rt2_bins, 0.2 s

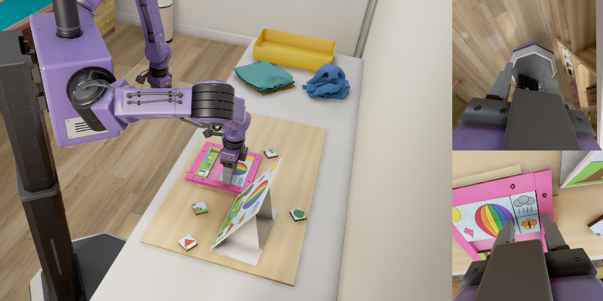R 450 -225 844, 0 0 -100, -65 -76 0, 51. L 353 216 867, 0 0 -100, 26 -97 0, 51. Base. Camera -46 -1173 1781, 35 70 -62, 91 -40 7

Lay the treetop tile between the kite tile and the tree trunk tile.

0 159 108 133 128 128 121 116 128 128 128 128 128 128 116 128 128 128
